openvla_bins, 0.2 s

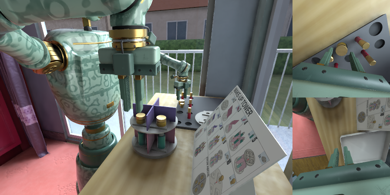R -28 17 336, 3 93 37, 97 7 -24, 17. L 247 0 1074, 4 93 37, 87 -21 44, 52. Base. Camera 469, -4 -93 -37

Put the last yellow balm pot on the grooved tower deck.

128 128 128 128 128 128 39 129 139 133 128 128 128 122 128 128 128
